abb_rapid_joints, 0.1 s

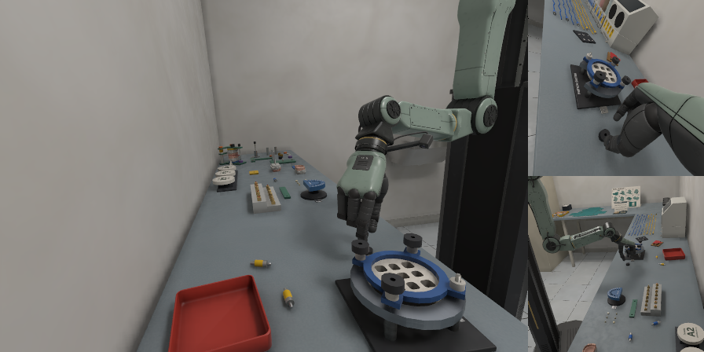R joints 5 -5 107 17 -68 -28, 531 33 58, 0 0 -100, 93 37 0, 21, tips 20 28 149, 20 84 150, 8 52 90, -14 48 80. Torso joints 748. Camera 929 355 317, -44 -86 -25, -88 48 -8
MoveAbsJ [5.1,-5.0,106.8,16.9,-68.5,-28.2], vmax, fine, tool0;
g_MoveTo 20.9;
Set_thumb [19.7,28.2,148.8];
Set_index [20.1,84.3,150.2];
Set_middle [7.9,52.2,89.6];
Set_ring [-13.6,48.3,79.8];
Set_torso [748.1];

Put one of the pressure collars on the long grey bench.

MoveAbsJ [2.2,-3.2,112.3,14.5,-75.0,-23.3], vmax, fine, tool0;
g_MoveTo 20.7;
Set_thumb [19.6,28.4,148.8];
Set_index [19.9,83.9,150.1];
Set_middle [7.7,52.5,89.3];
Set_ring [-13.7,48.2,79.2];
